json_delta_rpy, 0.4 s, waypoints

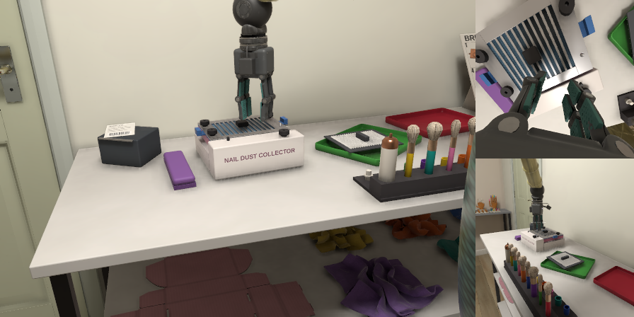R 746 3 136, -1 0 -100, -83 -55 1, 42. Base. Camera -50 513 387, 81 -46 -37, -51 -86 -4

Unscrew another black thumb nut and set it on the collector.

{"arm": {"position": {"x": 65.2, "y": 37.4, "z": 0.2}, "rotation": {"roll": 0.4, "pitch": -0.5, "yaw": -44.8}}, "base": {"forward": -0.1, "left": 0.0, "turn_left": 0.0}}
